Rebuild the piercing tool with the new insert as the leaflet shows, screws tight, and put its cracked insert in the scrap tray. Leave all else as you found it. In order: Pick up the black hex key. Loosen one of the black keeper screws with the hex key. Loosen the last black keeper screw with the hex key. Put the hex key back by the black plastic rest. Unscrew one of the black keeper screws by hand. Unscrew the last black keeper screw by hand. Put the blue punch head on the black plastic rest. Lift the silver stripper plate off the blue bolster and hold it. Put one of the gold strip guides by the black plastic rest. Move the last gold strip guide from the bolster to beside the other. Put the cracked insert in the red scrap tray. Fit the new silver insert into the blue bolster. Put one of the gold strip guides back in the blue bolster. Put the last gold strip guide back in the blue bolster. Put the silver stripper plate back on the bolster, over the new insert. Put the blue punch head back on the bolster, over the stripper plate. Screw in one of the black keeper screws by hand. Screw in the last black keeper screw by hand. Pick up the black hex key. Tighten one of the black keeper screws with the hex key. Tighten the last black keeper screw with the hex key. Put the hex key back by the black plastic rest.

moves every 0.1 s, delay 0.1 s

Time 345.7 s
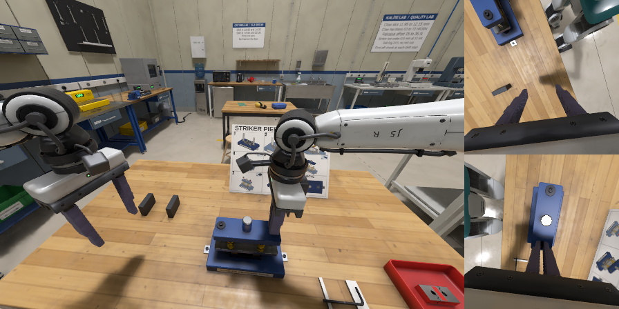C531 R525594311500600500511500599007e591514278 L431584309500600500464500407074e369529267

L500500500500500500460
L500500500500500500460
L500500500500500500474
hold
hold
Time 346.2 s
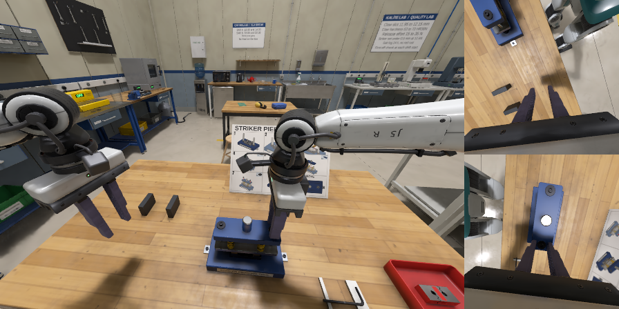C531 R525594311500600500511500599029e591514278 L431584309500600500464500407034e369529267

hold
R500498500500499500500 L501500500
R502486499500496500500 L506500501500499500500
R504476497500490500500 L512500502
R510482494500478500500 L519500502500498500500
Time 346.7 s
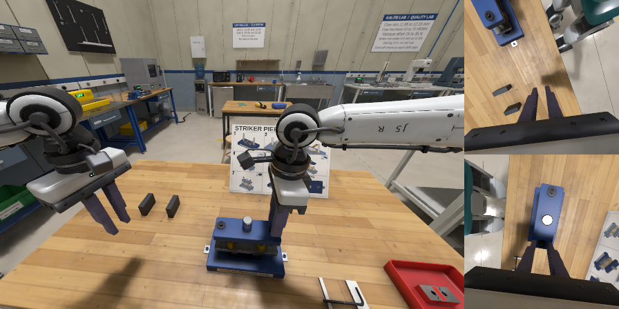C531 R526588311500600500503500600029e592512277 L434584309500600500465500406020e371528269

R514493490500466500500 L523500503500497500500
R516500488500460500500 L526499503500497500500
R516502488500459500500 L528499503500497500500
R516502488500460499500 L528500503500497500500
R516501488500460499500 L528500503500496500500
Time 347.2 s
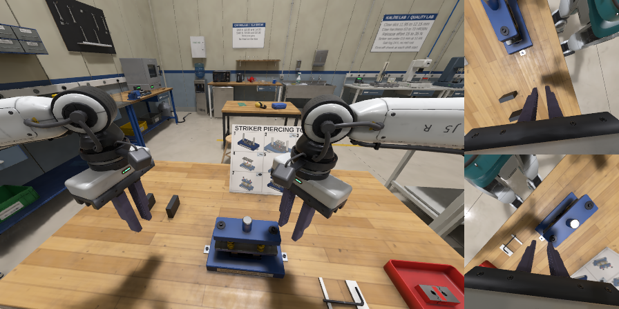C531 R534587305500600500437500578029e601516272 L448584310499600500470500405020e380523280

R516501488500460500500e517507489 L528500504500496499500
R517503488499460500500e517507489 L527500503500497499500e520490515
R517506488499460500500e516511490 L527499503500497500500
R516510488500459500500e516513490 L528499503501497500500
R516514489500459500500e516513489 L528500504500497499500
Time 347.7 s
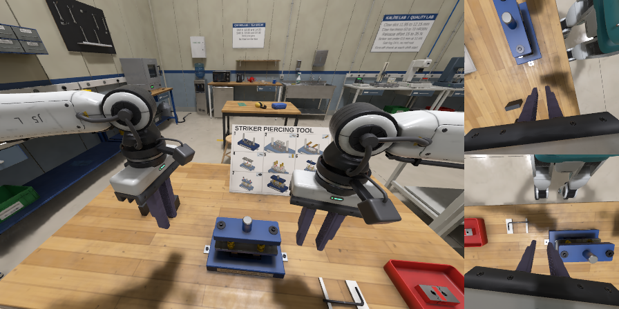C531 R543590298500600500401500513029e611522266 L463584312499600500476500403020e392518289

R516517488500460500500 L527500504500497499500
R516518488500460500500 L527500503500497500500
R516518488500460500500 L528499503501497500500
R516518488499460500500 L529499503501496499500
R516517488499460499500 L528500504500496499500
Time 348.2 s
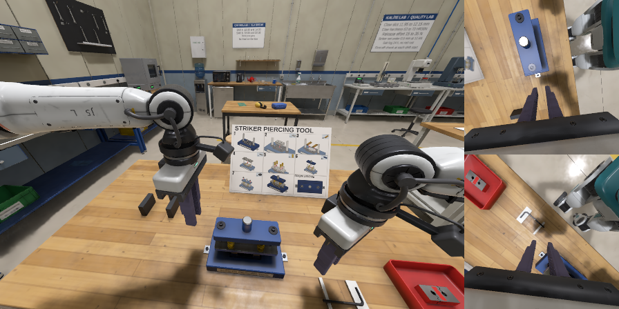C531 R552600291500600500424500435029e619531259 L480584314500600501484501401020e405515296

R516517488500459499500e513510484 L527500504500497500500
R516519488500459500500e513511482 L526502503500497500500
R516522488500461500500e512513482 L522508502
R515525490500464500500e512513482 L515513502500498499500
R509525493500476500500e507510489 L507511501
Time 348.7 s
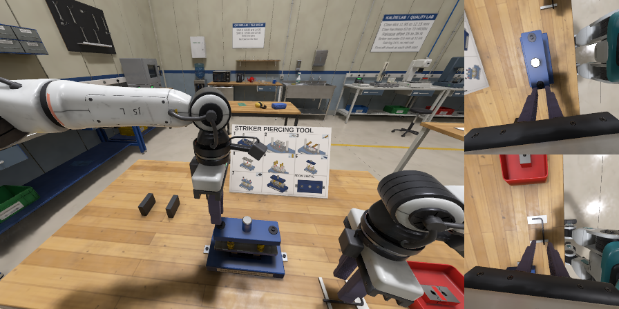C531 R560612284500600500484500401029e626537249 L491588315500600500488500401020e417515300

R504521497500489500500 L502506500
R501513499 L500503500
R500506500
R500503500
hold
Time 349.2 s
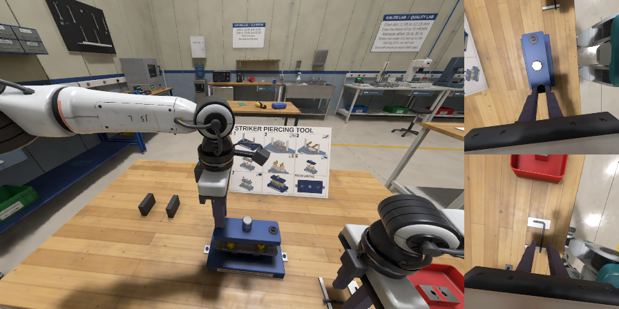C531 R561617284500600500490500401029e626540248 L491589315500600500488500401020e417516301

hold
hold
L500504501500499501497
L499509501500497501500
L500511501
L500509500
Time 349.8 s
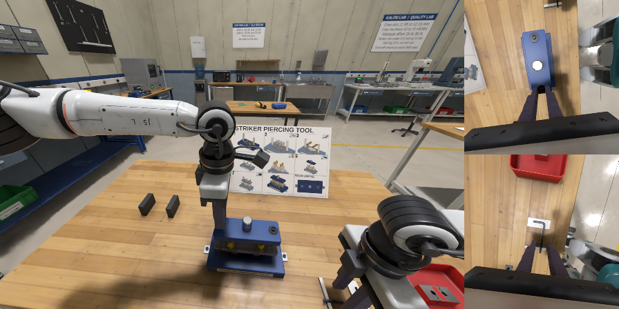C531 R561617284500600500490500401029e626540248 L491592315499600500491500400017e418517301

L500505500
hold
hold
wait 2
L500500500500503500483
L500500500500507500500
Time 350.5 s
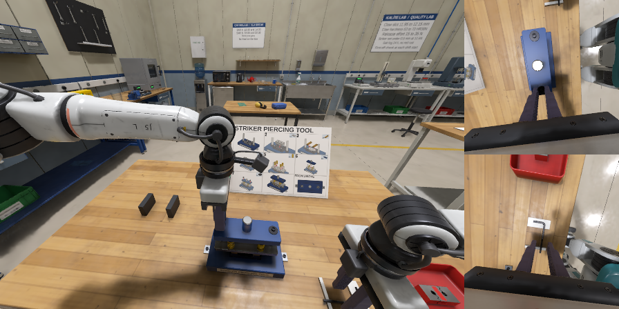C531 R561617284500600500489500401029e626540248 L491593315499600500488500401017e418518302

L500501500500517500500
L500500500500529500500
L500500500500543500500
L500501500500554500500
L500501500499558500500
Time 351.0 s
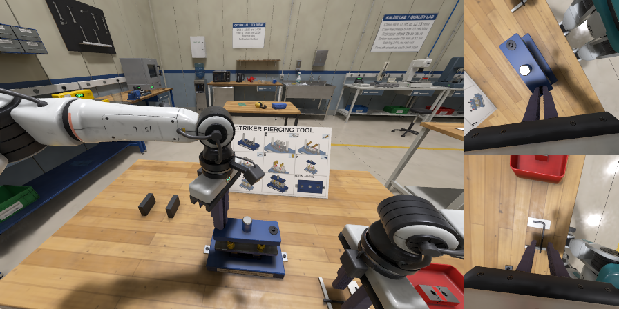C531 R561617284500600500490500401029e626540248 L491593315500600501424500435008e417521303

L500501500499559500500e500506502
L500501500500559500500
L500501500500559500500
L500501500500559500500
L500501500500559500500
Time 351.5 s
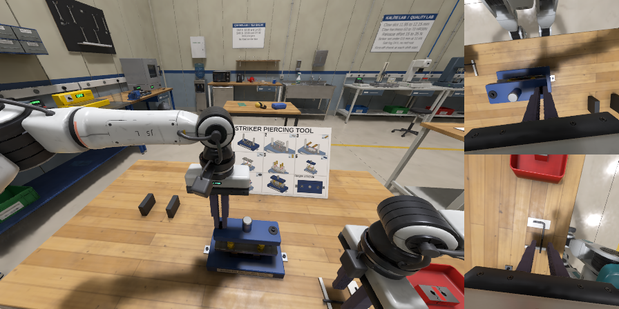C531 R561618284500600500489500401029e626540248 L491593315500600500404500529008e417526304

L500501500500559500500
L499501500500559501500
L499501500500559501500
L499501500500559501500
L499501500499559500500e501505501
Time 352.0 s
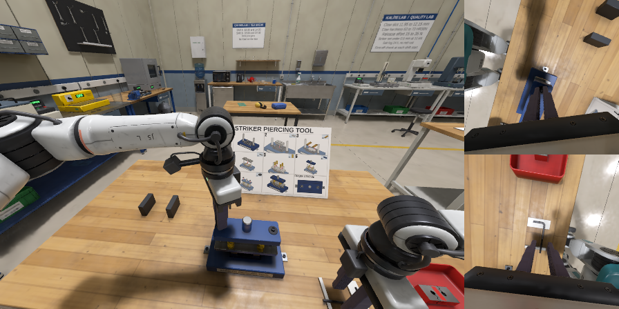C531 R561618284500600500489500401029e626540248 L491593315500600501494499600008e417530305

L499501500499559501500
L499501500500559501500
L499501500500559500500
L499501501500558500500
L499501501500558501500
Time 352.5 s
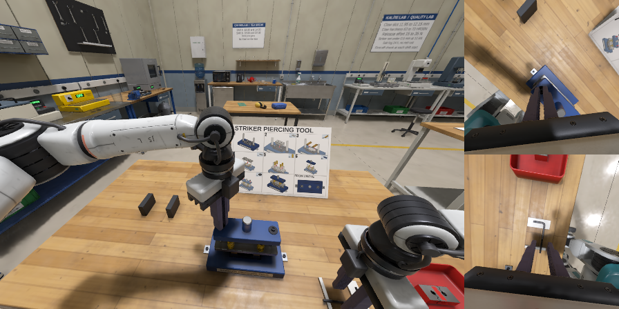C531 R561617284500600500490500401029e626540249 L491593315500600500587500550008e417533305

L499501501500559501500e502503501
L499501501500559501500
L500501501500559500500
L500501501500559501500
L500501501500559501500
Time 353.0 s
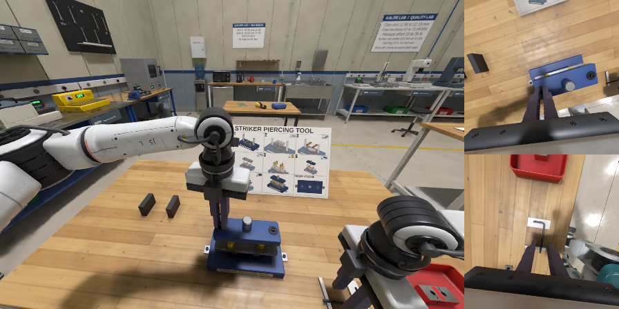C531 R561618284500600500489500401029e626540249 L491593315500600500589500454008e417536306

L500501501500557500500
L500501501500547500500e500501500
L500501501500534500500
L500501501500519500500
hold
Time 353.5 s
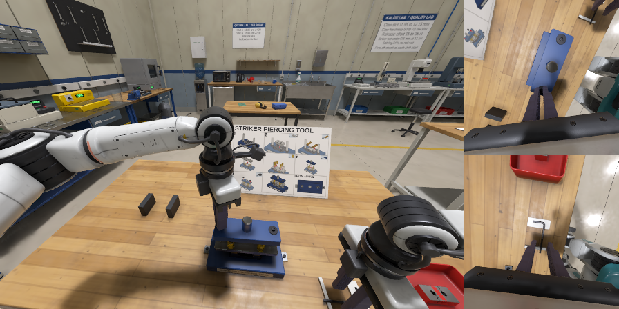C531 R561617284500600500489500401029e626540249 L491593315500600500533500406008e417537306

hold
hold
L500500500500497500510
L500500500500492500508
L500500500500482500500
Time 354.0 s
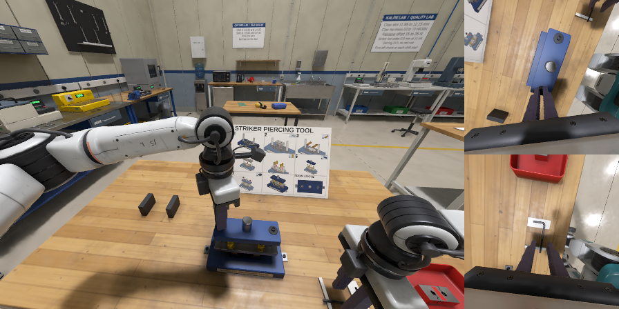C531 R561617284500600500490500401029e626540248 L491593315500600500537500407008e417537306

L500500501500470500500
L501500501500456500500
L501500500500446500500
L500500499500442500500e499493499
L500500499501442500500
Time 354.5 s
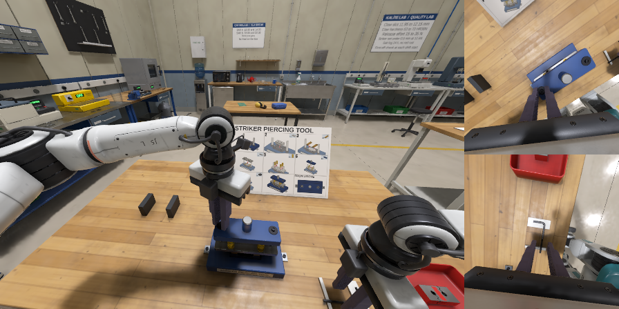C531 R561618284500600500489500401029e626540248 L491593315499600500597501476016e417535306

L500500500501442500500
L500500500500441499500
L500500500500441499500
L500500500500441500500
L500500500500441500500e501493499
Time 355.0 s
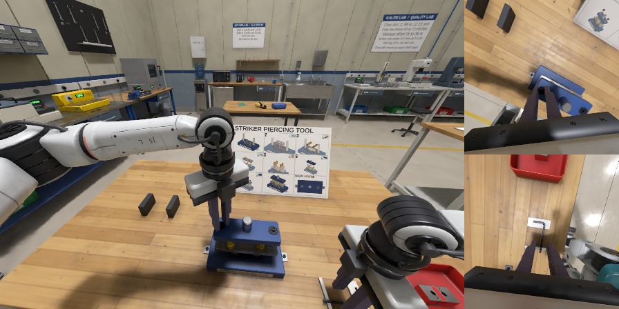C531 R561618284500600500489500401029e626540248 L491593315499600500565500576016e417533305

L500500500500441500500
L500499500501441499500
L500500500501441499500
L500500500500441500500e499491498
L500500500500441500500
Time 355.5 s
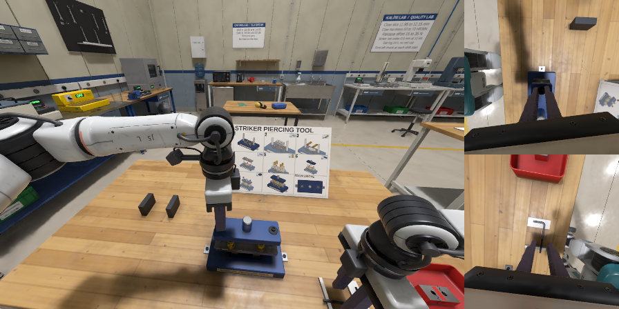C531 R561617284500600500490500401029e626540248 L491593315500600500471500596016e417529305

L500500500500441500500
L500500500500442500500
L500500500500441500500
L501500500501441500500
L500500500501441500500
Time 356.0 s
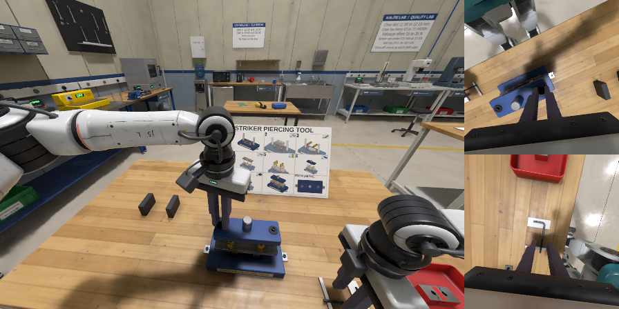C531 R561617284500600500489500401029e626540248 L491593315499600500401499516016e417525304

L500500500501441500500e500489497
L500500500500441499500
L500500500500442500500
L499500500500441500500
L500500500500443500500
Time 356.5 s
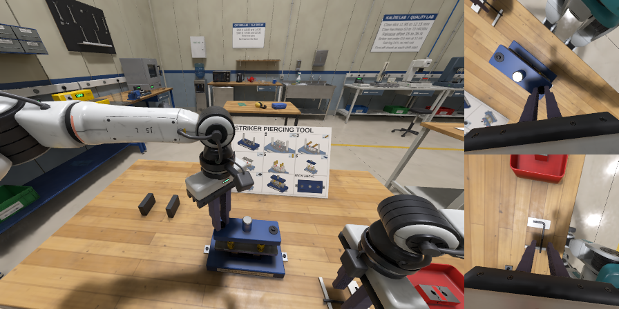C531 R561617284500600500489500401029e626540248 L491593315500600500451500413016e417521302

L500500500500453500500
L500499500500466500500
L500500500500482500500
L500500500500494500500
hold
